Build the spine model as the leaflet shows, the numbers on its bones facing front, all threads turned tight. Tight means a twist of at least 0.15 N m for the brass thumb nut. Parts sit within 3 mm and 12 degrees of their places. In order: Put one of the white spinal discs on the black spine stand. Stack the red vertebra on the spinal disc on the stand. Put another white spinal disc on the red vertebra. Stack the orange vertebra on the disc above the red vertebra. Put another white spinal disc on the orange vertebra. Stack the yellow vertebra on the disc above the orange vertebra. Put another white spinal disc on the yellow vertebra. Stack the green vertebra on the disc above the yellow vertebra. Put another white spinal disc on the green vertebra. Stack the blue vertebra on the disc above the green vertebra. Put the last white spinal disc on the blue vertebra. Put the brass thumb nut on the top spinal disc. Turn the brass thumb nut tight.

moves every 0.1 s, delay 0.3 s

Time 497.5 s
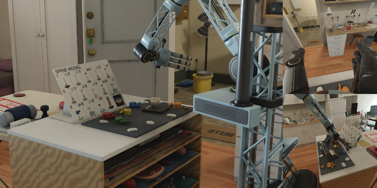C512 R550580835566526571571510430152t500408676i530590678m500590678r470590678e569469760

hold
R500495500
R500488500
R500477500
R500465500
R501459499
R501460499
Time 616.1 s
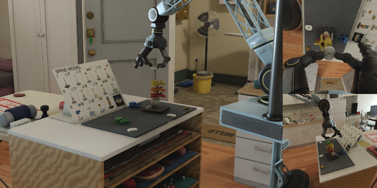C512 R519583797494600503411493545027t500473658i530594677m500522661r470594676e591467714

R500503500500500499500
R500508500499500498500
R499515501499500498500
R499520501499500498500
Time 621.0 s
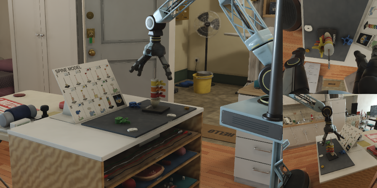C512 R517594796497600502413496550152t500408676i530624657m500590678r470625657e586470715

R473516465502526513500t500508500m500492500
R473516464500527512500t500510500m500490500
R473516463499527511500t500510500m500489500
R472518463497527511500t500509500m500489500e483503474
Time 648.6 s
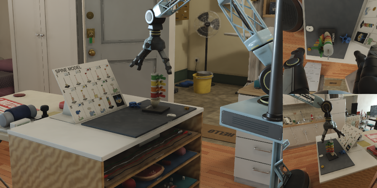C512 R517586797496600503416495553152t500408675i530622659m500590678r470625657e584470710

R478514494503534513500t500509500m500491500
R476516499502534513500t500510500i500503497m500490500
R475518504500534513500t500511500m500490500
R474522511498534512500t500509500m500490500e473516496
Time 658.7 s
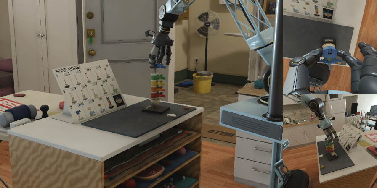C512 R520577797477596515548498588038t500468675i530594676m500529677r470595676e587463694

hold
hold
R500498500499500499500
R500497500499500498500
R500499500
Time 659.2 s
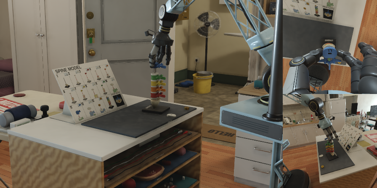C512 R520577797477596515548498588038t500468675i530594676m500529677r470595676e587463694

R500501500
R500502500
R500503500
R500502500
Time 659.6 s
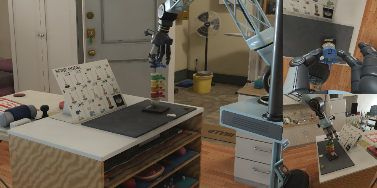C512 R520577797478597515548498588038t500468675i530594676m500529677r470595676e586463694

R500502500
R500502500
R500503500
R500503500
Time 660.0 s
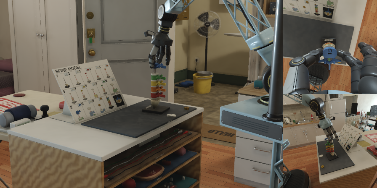C512 R520578797478597514548498588038t500468675i530594676m500529677r470595676e586464694

R500503500
hold
hold
hold
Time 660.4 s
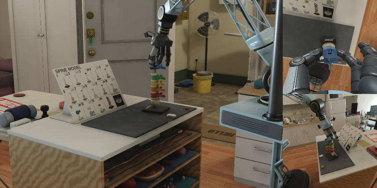C512 R520580797478597514548498588038t500468675i530594676m500529677r470595676e585464694

R501503500t500515496m500475492
R500507500t500513497m500478493
R500510500499500499500t500512497m500480494
R500510500t500511497m500481494
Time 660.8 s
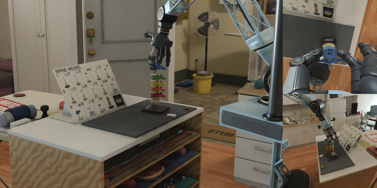C512 R520580797478597514548498588038t500468675i530594676m500529677r470595676e585464695

R500508500t500511497m500483494
R501506500t500510497m500483495
Rm500484495
R500501500t500510498
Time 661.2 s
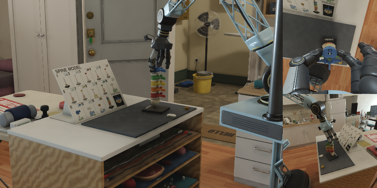C512 R520584797479597514548498588039t500467676i530594676m500529677r470595676e583466696

hold
hold
Rt500506499i500502500m500488497r500502499
Rt500491505i500509496m500505504r500510495
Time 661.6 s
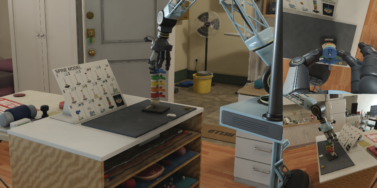C512 R520585797479597514548498588039t500467676i530594676m500529677r470595676e583466696

Rt500466506i500519489m500530506r500517491
Rt500447501i500523485m500549504r500522487
Rt500452497i500519487m500548498r500517489
Rt500468494i500514490m500531495r500514489
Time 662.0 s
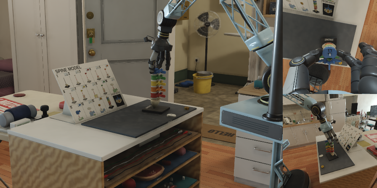C512 R520585797479597514548498588045t500464678i530600674m500531679r470600674e583466696

Rt500485496m500519495r500509493
Rt500492497
hold
R500501499501496499500t500495498
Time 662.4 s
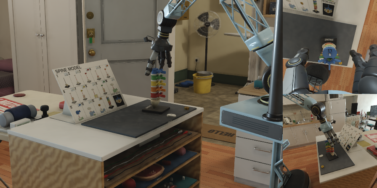C512 R520585797479597514548498588145t500414678i530623658m500582680r470621660e583466696

R499502498503491499500t500497499
R498503495506484498500
R497504492508475497500
R495504490510468495500t500504500m500496500
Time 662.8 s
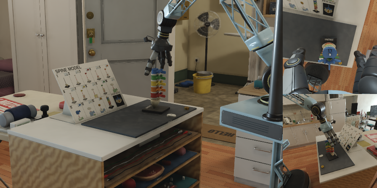C512 R520585797479597514544496590152t500408676i530625657m500591678r470625657e584465696

R496505489511466495500t500503501m500496501r500499501
R496506487510466494500t500505503i500497502m500492503r500496503
R498506488510467494500t500502500i500500499m500500499r500499500
R499507488509466494500t500505500i500501499m500497499r500501499
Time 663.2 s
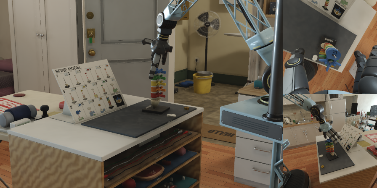C512 R518587793478596518505483598152t500409676i530625657m500588679r470625657e588463696

R501508488509466493500t500508498m500495498
R502509489509466493500t500509499m500492499
R504511488509467493500t500509499m500490499e507497502
R507513489509467493500t500508500m500490500e507498502
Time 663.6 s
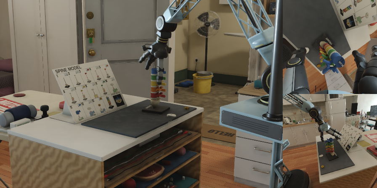C512 R517590788477595520453471583147t500414677i530625657m500584679r470624657e593461697

R509515488508466492500t500507500m500489500
R511516489508466492500t500506500m500489500
R514518489507467492500t500506499m500489500
R516519487507467491500t500507499m500489500
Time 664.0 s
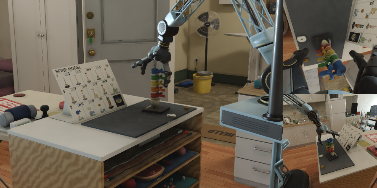C512 R519596783477595522416469544125t500424676i530625657m500572678r470625657e596460698

R518521487507467491500t500508499m500489500
R520522487506467491500t500508500m500488500
R521523487505467491500t500509500m500488498
R522524487504466491500t500509500m500488492
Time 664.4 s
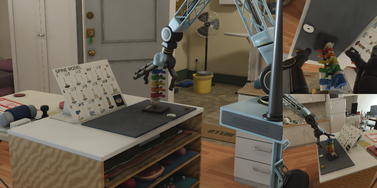C512 R527605776478595521403481485101t500432676i530625657m500557678r470625657e600459702

R523524487504466491500t500509500m500488488
R523524489503468491500t500509500m500489485
R521524490502470491500t500509500m500496492
R516523493501476493500t500510497m500497494
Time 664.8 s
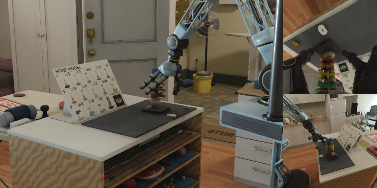C512 R535614771481597518418494443079t500440676i530625657m500543673r470625657e604460708

R509521497500486496500t500511491m500497497
R504515499500493498500t500512487
R501507500t500511484
Rt500507494i500499501m500498500r500499501
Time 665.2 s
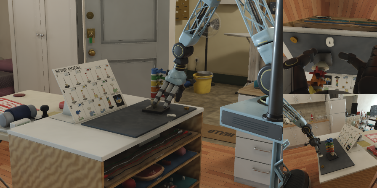C512 R543626767485598514449504414058t500453673i530625657m500534661r470625657e604462715

Rt500500503i500496503m500495498r500496504
Rt500496502i500499500m500501500r500499500
Rt500500496i500501499m500501500r500501499
R499502501498500498500t500502495m500502501r500502498
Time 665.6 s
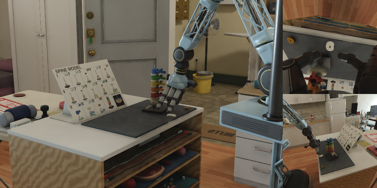C512 R544627767486598513451505413045t500464661i530625657m500532660r470625657e603463716

R497506503496499496500t500502499i500499501m500497499r500500501
R495513505493498494500t500499501i500500501m500501501r500501500
R494521506490498491500t500500499m500499500e478522526
R495526506491499492500t500502498i500501499m500502501
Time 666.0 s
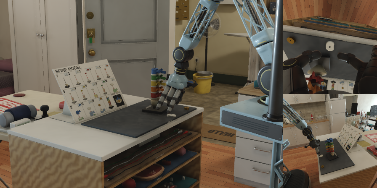C512 R543628768488599511452504413045t500463659i530625657m500532660r470625657e602465718

R496526503495499495500
R499519501
R500512500
R500507500500500500500
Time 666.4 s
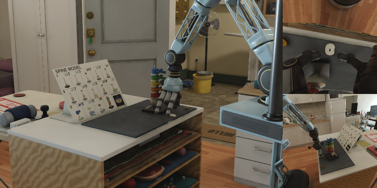C512 R541638770499600499454498411044t500464658i530624657m500531660r470625657e593474729

hold
hold
Rt500503500m500498500
Rt500507500m500495500
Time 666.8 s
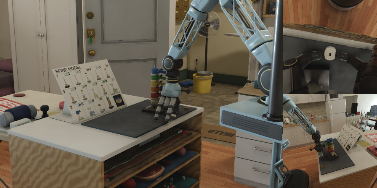C512 R541642770500600498454498411044t500465658i530624657m500532660r470625657e591476731

Rm500491500
Rm500495500
Rt500503500m500495500
Rt500503500m500496500
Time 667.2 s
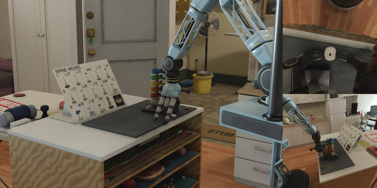C512 R541642770500600498454498411035t500470658i530624657m500528660r470625657e591476731

Rm500496500
Rt500500499i500499501m500497499r500499501
Rt500501498i500495504m500495497r500494505
Ri500494505r500493506
Rt500503499i500493505m500494498r500493506
Ri500494504m500495499r500493506
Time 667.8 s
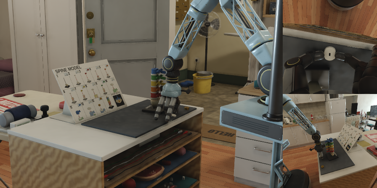C512 R541642770500600498454498411029t500472658i530624657m500524661r470624657e591476731

Rt500504499i500495504r500492505
Ri500496503m500494498r500494504
R500500500t500505498i500496503m500493497r500495503
R500496499i500493505m500492497r500492505
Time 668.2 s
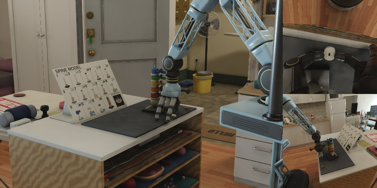C512 R541642770500600498454498411027t500472658i530616663m500522660r470616664e591476731

R501489499501503501500t500506498i500493505m500491497
R502477496502510502500t500507497i500492505m500490496r500492505
R503468492503519503500i500492505r500492505
R503466489504527505500i500492505r500492504
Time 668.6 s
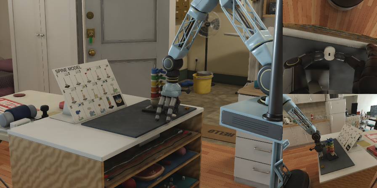C512 R541641769499600498454498411027t500472658i530610668m500522660r470608669e592475729

R504469487504532507500i500491504
R505472486503535508500
R504475486501535508500i500496502r500497501
R504476487500535508500
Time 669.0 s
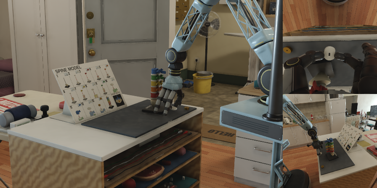C512 R542628766493600505428498431027t500472658i530601673m500522660r470599675e599464715

R504477487500535508500
R503476487499535508500
R502477488497535508500
R502479490496535508500
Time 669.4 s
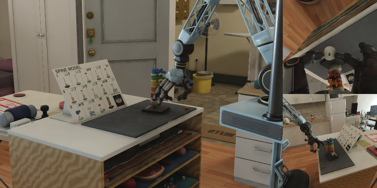C512 R544617761486598513403489478027t500472658i530596676m500522660r470595676e605456699

R501479492496534508500
R500480493496534508500
R500481494495534508500
R498482496494533508500
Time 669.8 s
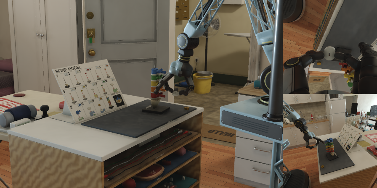C512 R545607756481597518408477531027t500472658i530596676m500522660r470595676e612452688

R497482498494533508500e509496486
R496482501494534508500
R495482503493536508500
R495484506492536508500
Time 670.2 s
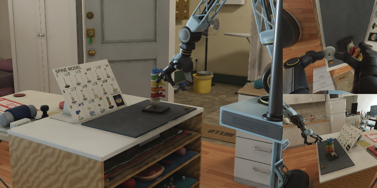C512 R545598754479596520439471574027t500472658i530596676m500522660r470595676e618450681

R493486508492536507500
R491486510492535506500
R490487511491535506500
R490488514491535506500
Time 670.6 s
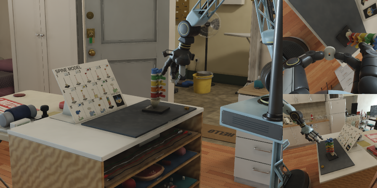C512 R542591755479595521490476597027t500472658i530596676m500522660r470595676e619449679

R489488516491535505500
R487489517491535504500
R486489520491535503500e470509499
R485490521491535502500
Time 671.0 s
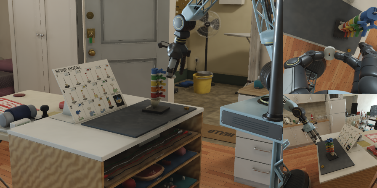C512 R538585761482596519543491590027t500472658i530596676m500522660r470595676e613451679

R484491522491535501500
R484491524492535500500
R483491525492535500500
R483492524493535499500
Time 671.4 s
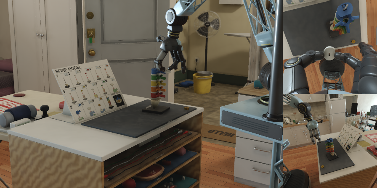C512 R532581769487598514584504554027t500472658i530596676m500522660r470595676e599456679

R483493526493534497500
R483493526493533497500
R484493525494532496500
R488495519496525496500
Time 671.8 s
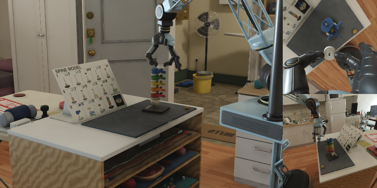C512 R525577779494600507600506503027t500472658i530596676m500522660r470595676e580465683

R491497513498516498500
R496498507499509499500
hold
hold
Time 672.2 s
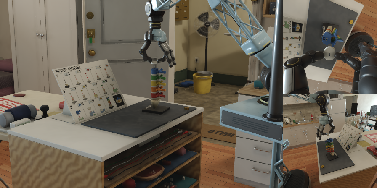C512 R518574789502600500591498459027t500472658i530596676m500522660r470595676e567475689

hold
R504500509502500504500
R506502517503501507500
R508505517503501507500
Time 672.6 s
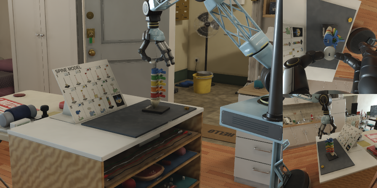C512 R518574790503600499590497456027t500472658i530596676m500522660r470595676e566476690

R506508513503500506500
R502506507
hold
hold
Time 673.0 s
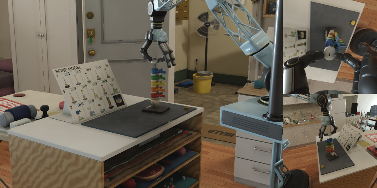C512 R520576796494600503589507455027t500472658i530596676m500522660r470595676e569474692

hold
hold
R500501500
R500502499
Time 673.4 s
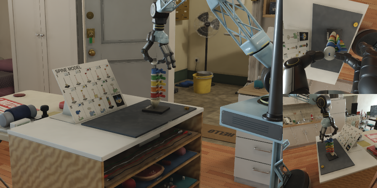C512 R520577797492600504589509455027t500472658i530596676m500522660r470595676e569474693

R500502499
R500502500
R500504500
R501505500
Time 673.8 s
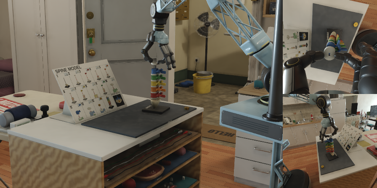C512 R520577797492600504589509455027t500472658i530596676m500522660r470595676e569474693

R501505500
R501505500
R501506500
R501506500
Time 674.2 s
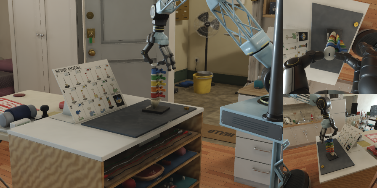C512 R520579797492600504589509455027t500472658i530596676m500522660r470595676e569475693

R500505500499501498500
R500504500498501496500
R500503500499500497500
hold
